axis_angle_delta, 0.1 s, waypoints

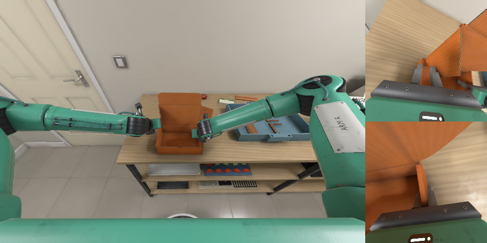R 590 -106 883, 44 1 -90, 0 -100 -1, 9. L 593 141 997, 68 -18 -71, -1 -97 24, 22. Base. Head 0 46. Camera 133 1 1494, 70 0 -72, 0 -100 0

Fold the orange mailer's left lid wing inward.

right position: 0.2 -0.1 -1.2; rotation: -0.22 -0.95 -0.23 2.1; gripper: 0.0
left position: 2.1 -4.0 0.0; rotation: 0.68 -0.71 -0.19 0.9; gripper: 2.2
base: 0.0 0.0 0.0
head: -0.8 -0.1
